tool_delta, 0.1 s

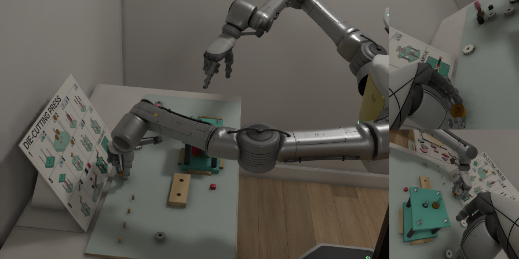R 115 725 1536, 0 100 0, -71 0 -70, 68, tips 9 -7 133, 16 109 135, 7 47 80, -11 44 72. L -167 921 1269, 0 100 0, 41 0 -91, 20, tips 16 -32 134, 26 -68 136, 7 -67 135, -11 -44 68. Base. Camera 958, 3 51 86, 100 -5 0

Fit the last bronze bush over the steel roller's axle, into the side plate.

R500500500500500500500t500500500i500499500m500500500r500500500 L500500485500500500485t501490497i499507498m500503499r500500498 B500500500
